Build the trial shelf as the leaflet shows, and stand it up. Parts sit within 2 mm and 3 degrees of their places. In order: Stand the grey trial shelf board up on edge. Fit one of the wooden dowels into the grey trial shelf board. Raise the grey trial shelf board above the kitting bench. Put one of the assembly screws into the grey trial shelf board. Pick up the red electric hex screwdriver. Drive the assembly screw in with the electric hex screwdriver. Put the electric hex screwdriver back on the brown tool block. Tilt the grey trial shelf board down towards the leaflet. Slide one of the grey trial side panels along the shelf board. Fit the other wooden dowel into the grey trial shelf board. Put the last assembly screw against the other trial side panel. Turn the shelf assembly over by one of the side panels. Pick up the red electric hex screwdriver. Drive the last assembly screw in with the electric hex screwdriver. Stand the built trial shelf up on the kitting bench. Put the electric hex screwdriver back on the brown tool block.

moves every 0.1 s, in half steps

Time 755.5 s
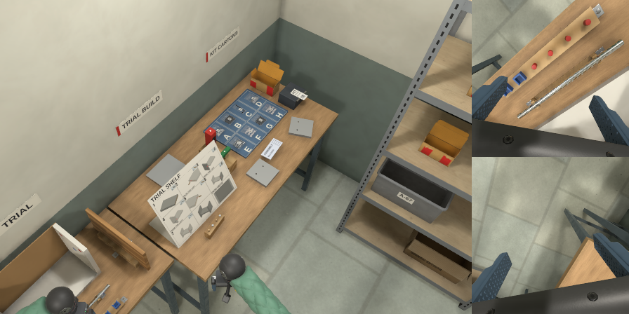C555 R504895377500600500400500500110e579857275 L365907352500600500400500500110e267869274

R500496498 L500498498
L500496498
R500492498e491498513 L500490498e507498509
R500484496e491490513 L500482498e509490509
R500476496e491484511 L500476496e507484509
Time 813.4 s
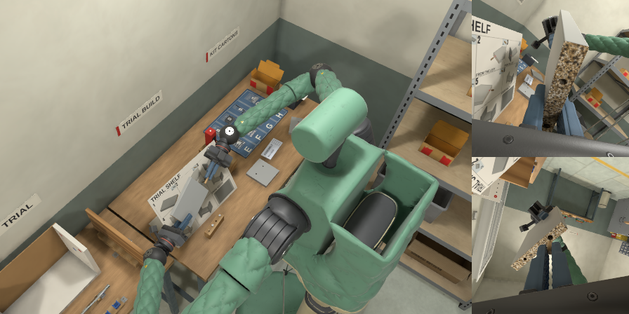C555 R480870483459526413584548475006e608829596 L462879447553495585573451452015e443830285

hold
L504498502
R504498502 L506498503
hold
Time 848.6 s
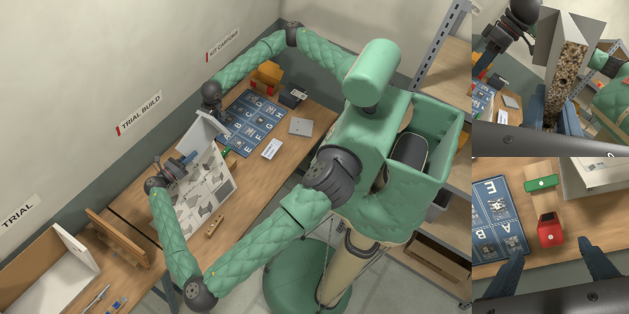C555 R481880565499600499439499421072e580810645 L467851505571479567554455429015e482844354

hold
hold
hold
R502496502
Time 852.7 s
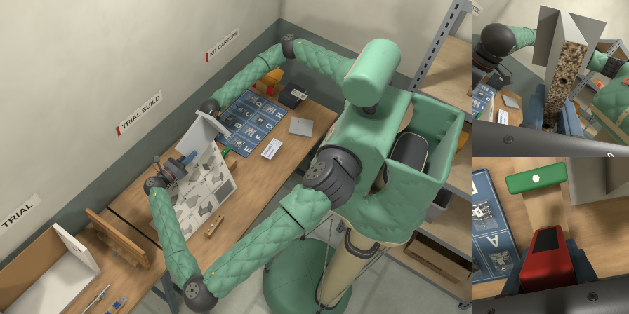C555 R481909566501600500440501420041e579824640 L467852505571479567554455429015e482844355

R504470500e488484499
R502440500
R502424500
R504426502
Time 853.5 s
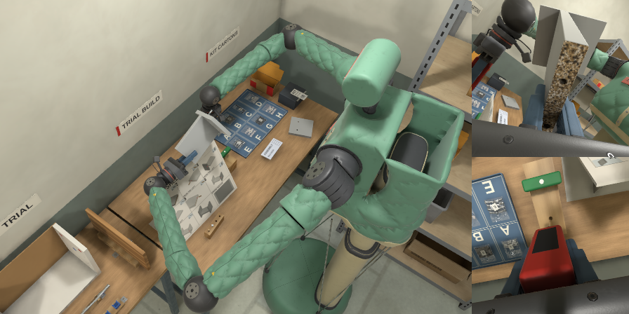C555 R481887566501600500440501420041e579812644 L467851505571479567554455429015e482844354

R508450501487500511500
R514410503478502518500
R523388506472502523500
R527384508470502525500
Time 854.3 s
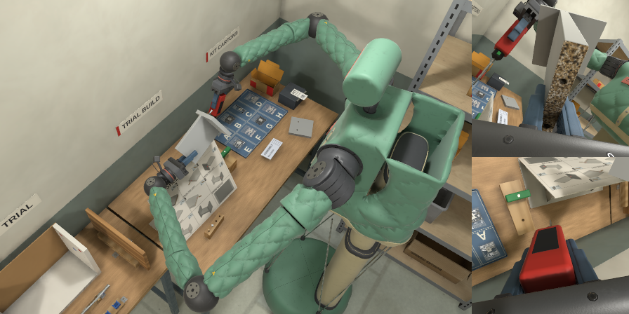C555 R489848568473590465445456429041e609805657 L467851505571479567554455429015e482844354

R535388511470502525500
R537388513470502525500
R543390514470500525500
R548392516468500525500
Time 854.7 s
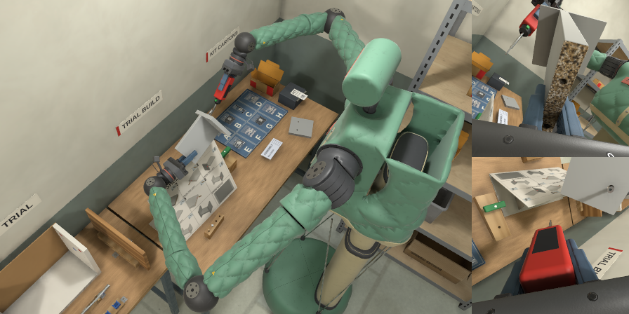C555 R496825570457574448455433442041e629802661 L467851505571479567554455429015e482844354

R552396517468502523500e589490506
R556404517470502523500
R563424506470500525500
R557456491472500523500
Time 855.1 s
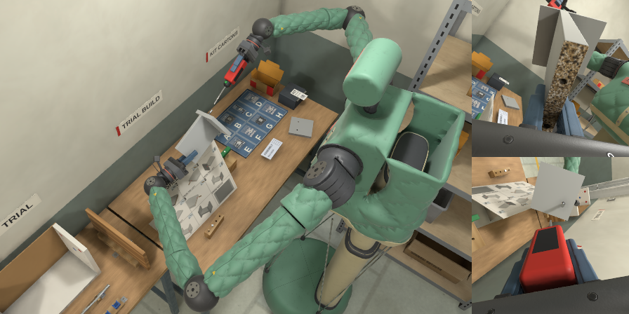C555 R508806573446552434468415459041e651800661 L467851506571479567554455429015e482844355

R521488470479500516500
R484512455491500507500
R475514466496500502500
R487504487
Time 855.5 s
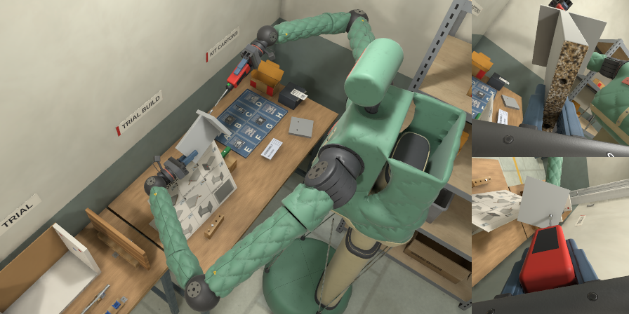C555 R508806567442541429474409468041e652804661 L467852506571479567554455429015e481844355

R502496498500500500500
R510494497
hold
hold
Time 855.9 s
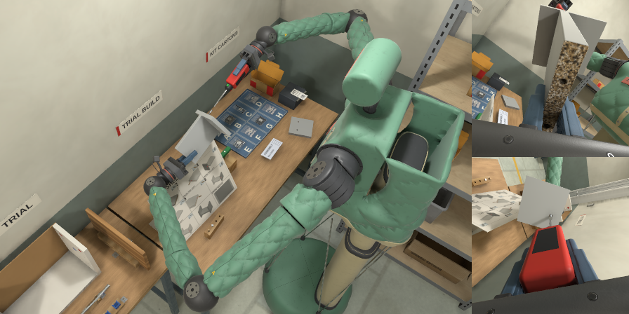C555 R508806566442541429474409468041e652804661 L467851506571479567554455429015e482844354

hold
R500498498
hold
hold
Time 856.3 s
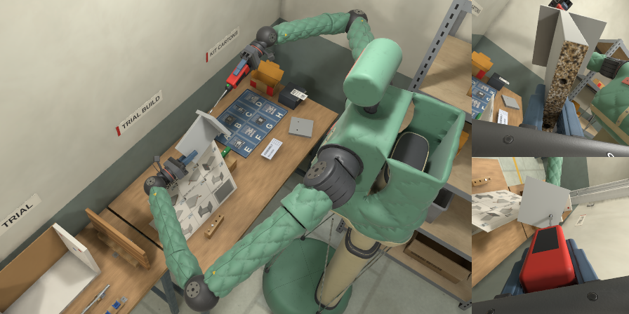C555 R508806566442541429474409468041e652804661 L467852506571479567554455429015e481844355

hold
R506494497
R504496496
R499500492
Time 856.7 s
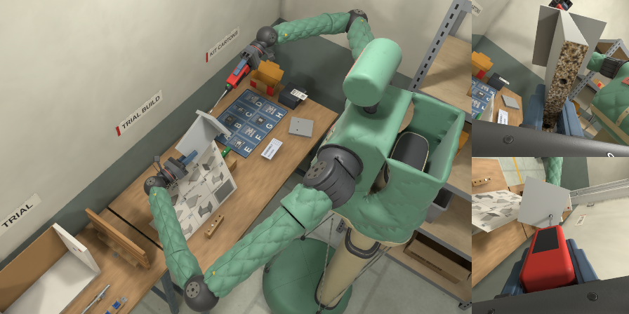C555 R508806566442541429474409468041e652804661 L467851506571479567554455429015e482844355

R495502490
R495502490498500502500
R497500490
hold
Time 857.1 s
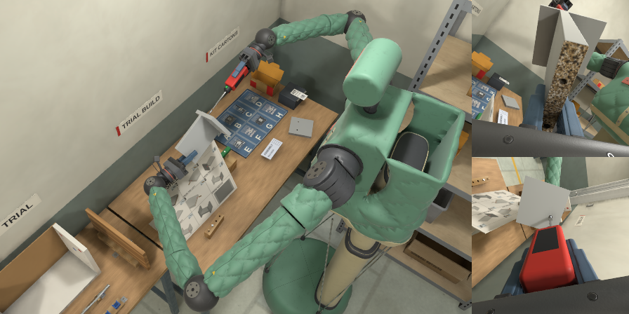C555 R507808565442540429475408469041e650805661 L467852506571479567554455429015e481844355

hold
hold
R502496498
R500498496e482500500
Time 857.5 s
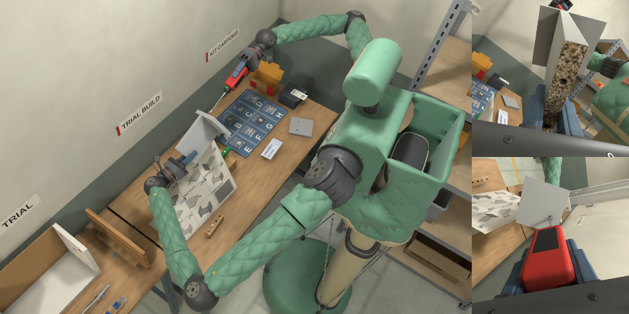C555 R507807564442540429475408469041e650805661 L467851506571479567554455429015e482844355

R497498494
R497498494
hold
R502498496
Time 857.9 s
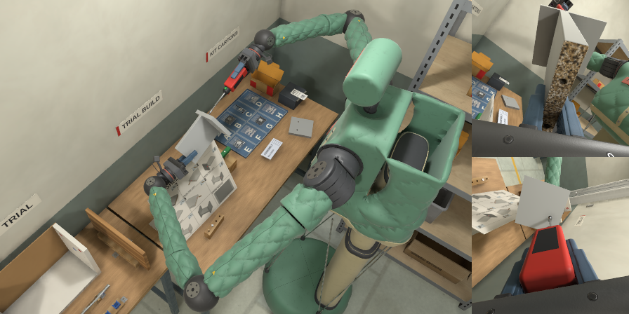C555 R506808563442540429475408469041e649804661 L467852506571479567554455429015e481844355

R501498494
hold
R501498494
R500498496500500500500 L504494502500500500500
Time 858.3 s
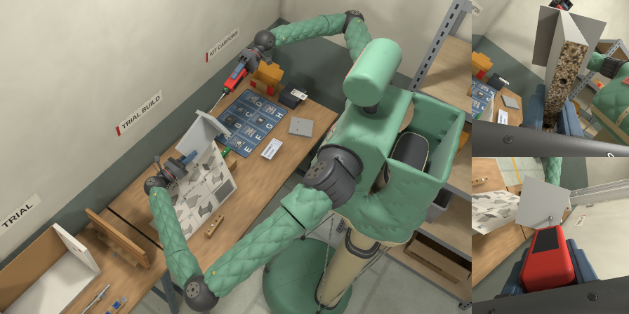C555 R506808563442540429475409468041e648805661 L467851506571479567554455429015e482844355

R500498496 L506494501
R499498494 L508494503
L508494503500502502500
R499500492 L509494505
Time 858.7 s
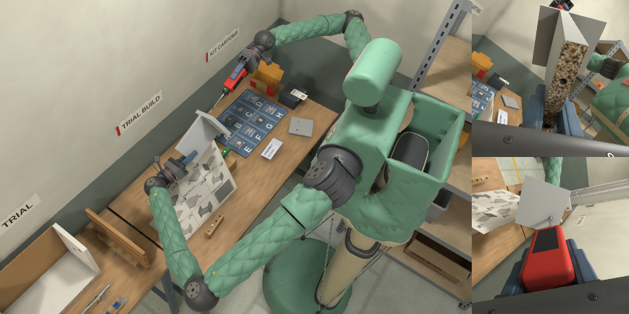C555 R506808563442541429475409468041e648805661 L467852506571479568554454429015e482844355

hold
hold
hold
R497500490
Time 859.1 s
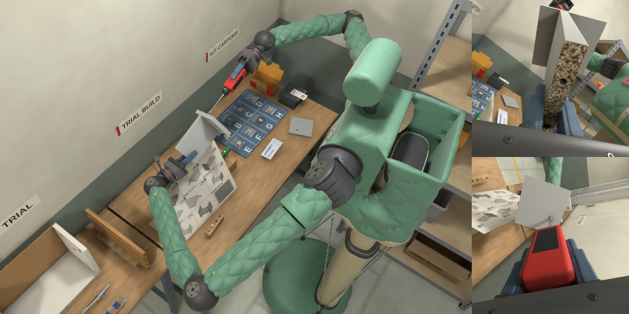C555 R505808563442541430475409468041e648805661 L467852506571479567554454429015e481844355

hold
hold
L511492505
hold
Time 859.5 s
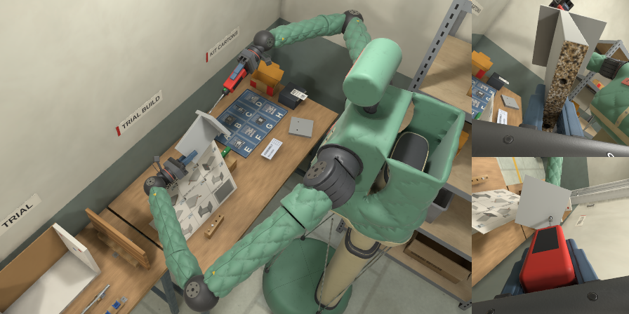C555 R505809563442541430475409468041e647805661 L467852506571479567554454429015e482844355

hold
hold
hold
R497500490 L511494505500502504500
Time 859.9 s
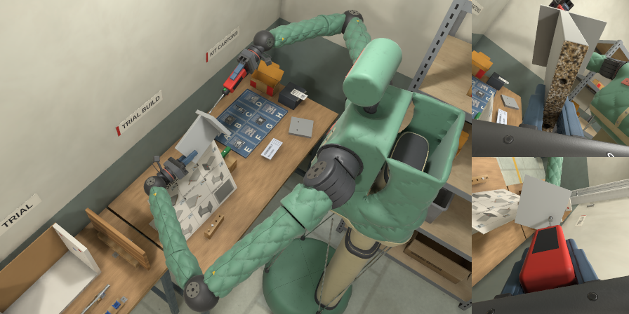C555 R505809562442541430475409468041e647805661 L467851506571479567553454429015e481844355

R497502488
R497502488
L511492507
R497500490
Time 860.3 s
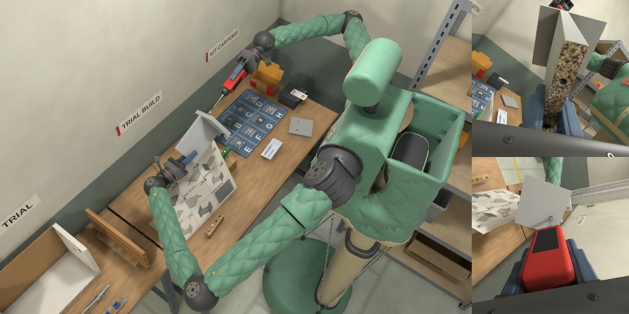C555 R505809562442541430475409467041e647805661 L467852506571479567553454429015e481844355

R497500488
hold
R497502488
hold
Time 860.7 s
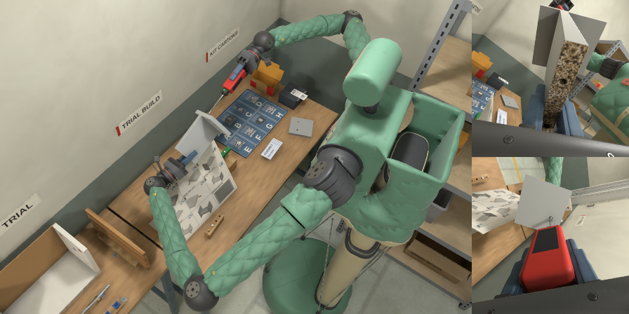C555 R505809562442541430475409467041e646805661 L467852506571479567553454429015e481844355

R497502488
hold
hold
R497502488
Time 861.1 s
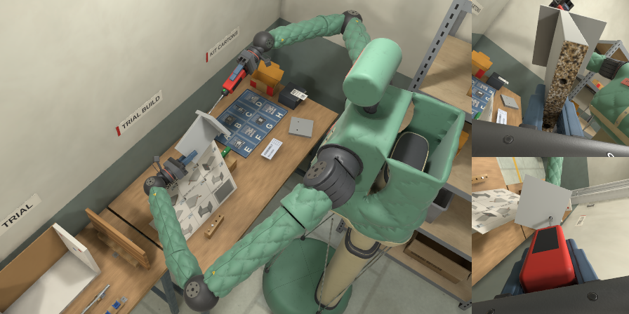C555 R505809562442541430475409467041e646805661 L467852506571479567553453429015e481844355

hold
R497502488
R497500488
R497500488
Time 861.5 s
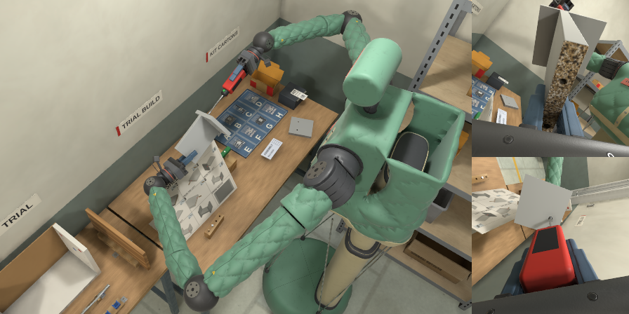C555 R504809562442541430475409467041e646805661 L467852506571479567553453429015e481844355

R497500488
R497502488
R497502488
hold
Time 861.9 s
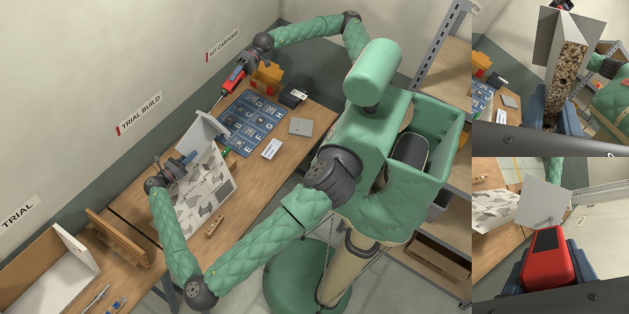C555 R504809561442541430476409467041e646805661 L467852506571479567553453429015e481844355

R497500488
R497500488
hold
R497502488
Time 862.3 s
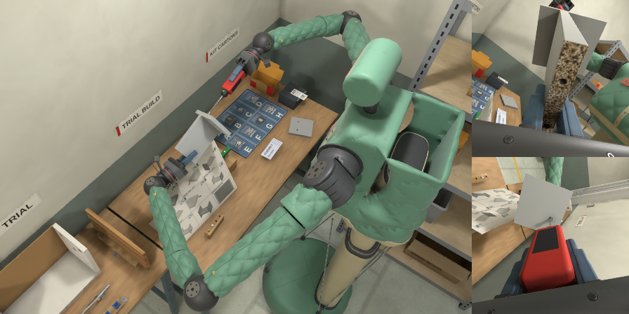C555 R504809561442541430476409467041e645805661 L467852506571479567553453429015e481844355

L511492507501500506500
R497500488
R497500488
hold
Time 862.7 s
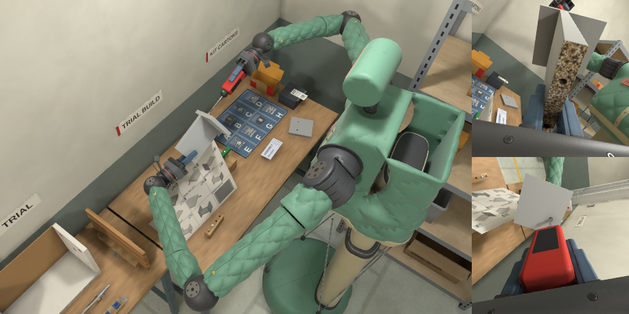C555 R504810561442541430476409467041e645806661 L467852506571479567553453429015e481844355

R497500488
R497500488
R497500488
hold
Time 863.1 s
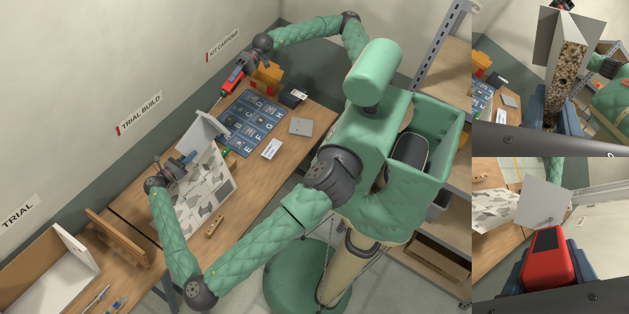C555 R504810560442541430476409467041e644806661 L467852506571479567553453429015e481844355

R497500488
hold
hold
R497500488
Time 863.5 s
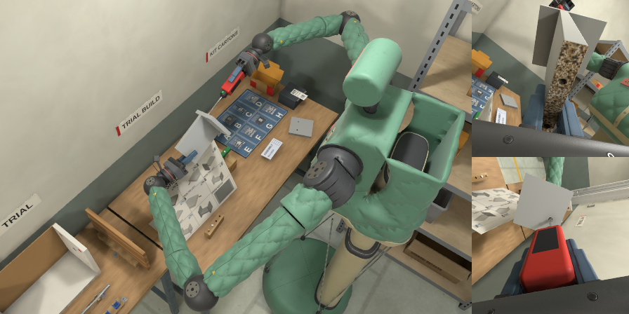C555 R503810560442541430476409466041e644806661 L467851506571479567553453429015e481844355

hold
hold
R497500490
R497500490
